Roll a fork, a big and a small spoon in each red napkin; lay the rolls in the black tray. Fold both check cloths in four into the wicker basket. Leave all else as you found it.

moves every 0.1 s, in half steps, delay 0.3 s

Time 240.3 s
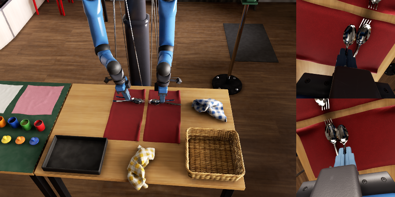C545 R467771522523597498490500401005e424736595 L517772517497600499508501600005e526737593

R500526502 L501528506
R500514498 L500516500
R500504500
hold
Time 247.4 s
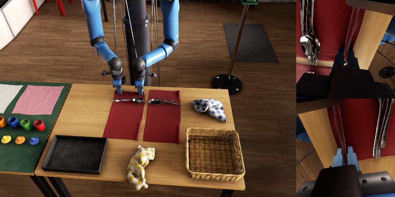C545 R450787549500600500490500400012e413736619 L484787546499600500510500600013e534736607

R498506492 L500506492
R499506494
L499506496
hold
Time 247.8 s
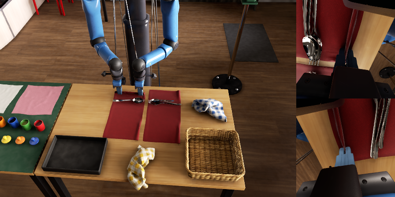C545 R450787547500600500490500400003e414736618 L483788544499600500510500600008e533736607

hold
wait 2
R499496496 L501498498
R499488496 L501488496
R498476492 L500476492500500500495
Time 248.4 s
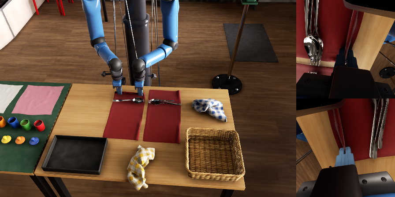C545 R450787547500600500490500400003e414736618 L483788544499600500510500600008e533736606

R500466490502500500500 L500468490502500500500
R499466488506500501500 L499466488506500499500
R498468482510500500500 L498468484508500498500
R498472476512500499500 L499472480510500498500
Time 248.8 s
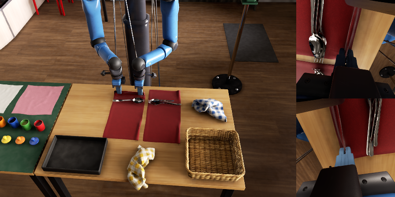C545 R450783545500600501490501400003e415736616 L483783542500600501510499600007e532736605

R498480476510500500500 L499478478512500499500
R499492486506500501500 L498488484
R499498496 L501496496
hold
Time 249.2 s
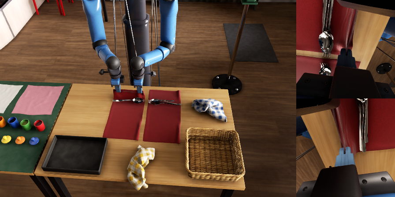C545 R450777541501600508490508401003e418737610 L483777539501600507510493599003e528737600

hold
L500500498
L499502496502500500500
hold
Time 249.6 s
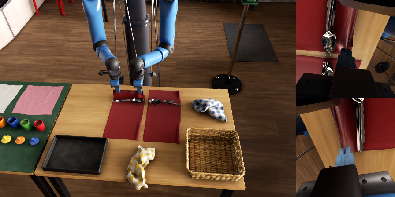C545 R450776540501600509490510401003e420737607 L483776538500600509510491599003e526737597

hold
hold
hold
R500500500
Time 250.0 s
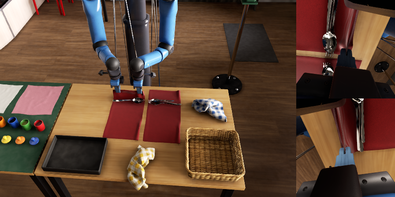C545 R449776540501600510490510401003e420737607 L483776537501599510510490599003e525737596

R500502500e499490502 Le500490502
Re499478504 L500502498e503478503
Re497472505 Le503472505
Re498468507 Le504468507
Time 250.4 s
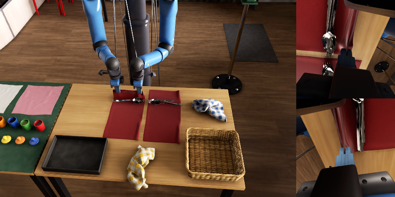C545 R450776540501600509490509401003e420737607 L483776537501600510510490599003e525737596

Re498464507 Le504464507
Re497462505 Le504462507
Re499462504 Le503462505
Re499462502 Le503462503
